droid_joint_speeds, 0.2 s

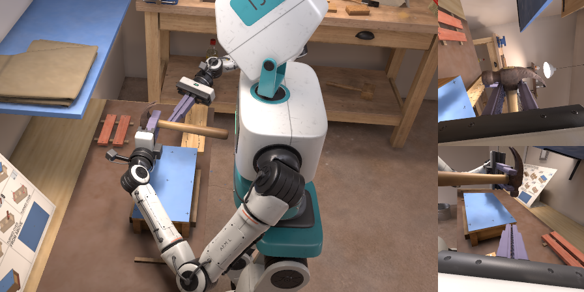R joints 114 118 -136 130 -42 40 -83, 342 -236 974, 48 81 -34, 86 -51 0, 3. L joints 33 21 -44 107 107 -48 33, 381 -132 1062, -9 -100 -1, 0 -1 100, 31. Torso joints 370. Base. Camera 216 1003 1974, -2 -75 -66, -100 -3 6

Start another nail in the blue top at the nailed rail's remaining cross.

[-0.19, -0.48, -0.07, 0.10, 0.29, -0.58, -0.17, 1.00, 0.00, 0.00, 0.00, 0.00, 0.00, 0.00, 0.00, 1.00, 0.001, 0.000, 0.000, 0.00]
